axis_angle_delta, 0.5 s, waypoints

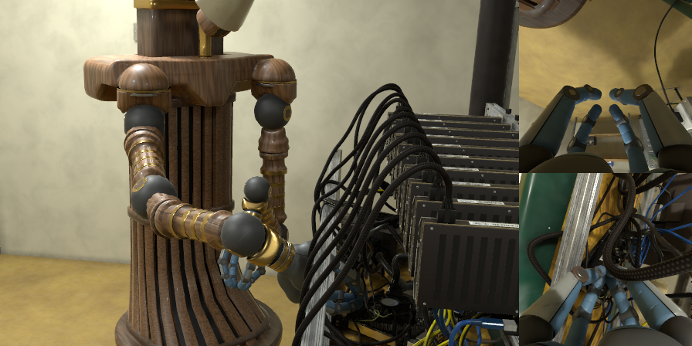R 968 -235 830, 26 80 -54, 79 15 60, 4, tips 0 -11 181, 11 1 181, 0 13 181, -12 1 181. L 385 -107 607, 27 -42 -87, 28 89 -35, 28, tips 0 24 179, 24 0 179, 0 -24 179, -24 0 179. Camera 1798 -1111 1392, -77 58 -25, 60 80 2

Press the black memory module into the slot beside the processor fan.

right position: 0.0 0.1 -1.1; rotation: -0.88 0.47 0.08 1.0; gripper: 0.0; thumb: 0.0 0.9 -0.5; index: -1.6 -0.1 -0.6; middle: 0.0 -1.5 -0.7; ring: 1.4 0.0 -0.7
left position: 0.0 0.0 0.0; gripper: 2.8; index: 0.0 0.0 0.0; middle: 0.0 0.0 0.0; ring: 0.0 0.0 0.0
